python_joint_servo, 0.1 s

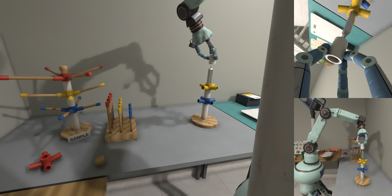R joints -3 19 85 -37 75 16, 512 -113 379, 0 -57 -82, 100 -1 1, 20, tips 0 -36 152, 7 5 147, -8 4 147. Torso joints 285. Base. Camera -135 335 401, 93 -16 -33, -18 -98 -2
arm.servo_j([-0.061, 0.329, 1.475, -0.642, 1.313, 0.276])
arm.gripper.move(0.020)
arm.move_thumb(0.000, -0.036, 0.152)
arm.move_index(0.007, 0.005, 0.147)
arm.move_middle(-0.008, 0.004, 0.147)
torso.move(0.285)
base.move(0.000, 0.000, 0.000)

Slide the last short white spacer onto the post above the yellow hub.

arm.servo_j([-0.045, 0.347, 1.448, -0.606, 1.324, 0.236])
arm.gripper.move(0.005)
arm.move_thumb(0.000, -0.020, 0.150)
arm.move_index(0.003, -0.006, 0.143)
arm.move_middle(-0.003, -0.006, 0.142)
